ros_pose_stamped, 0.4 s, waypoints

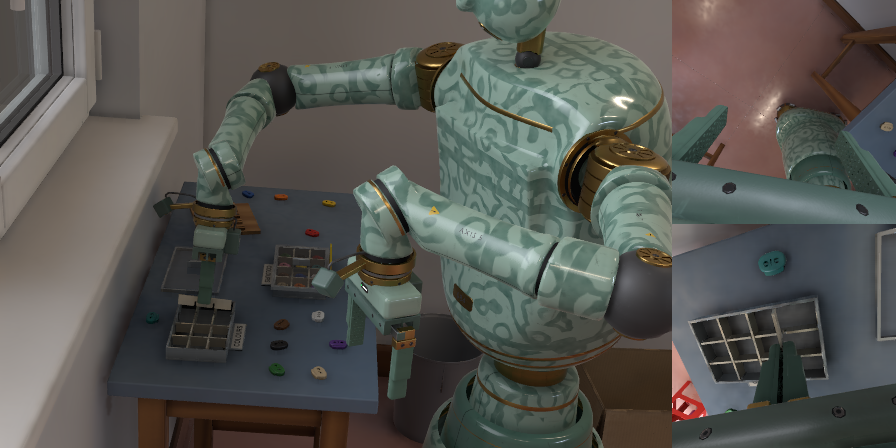R 534 -170 50, 14 17 -98, -37 -90 -21, 1. L 455 280 190, -1 0 -100, 0 -100 0, 110. Base. Camera 963 1216 868, -39 -82 -42, -92 39 7
right_pose: {position: {x: 0.5339, y: -0.1698, z: 0.0498}, orientation: {x: -0.974, y: 0.197, z: -0.054, w: 0.096}}
right_gripper: {position: 0.0015}
left_pose: {position: {x: 0.4550, y: 0.2798, z: 0.1900}, orientation: {x: 1.000, y: -0.001, z: -0.003, w: 0.002}}
left_gripper: {position: 0.1100}
base: {forward: 0.0000, left: 0.0000, turn_left: 0.000}

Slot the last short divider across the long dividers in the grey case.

right_pose: {position: {x: 0.5334, y: -0.1695, z: 0.0418}, orientation: {x: -0.974, y: 0.198, z: -0.050, w: 0.099}}
right_gripper: {position: 0.0005}
left_pose: {position: {x: 0.4550, y: 0.2796, z: 0.1900}, orientation: {x: 1.000, y: -0.001, z: -0.003, w: 0.002}}
base: {forward: 0.0001, left: 0.0000, turn_left: 0.000}
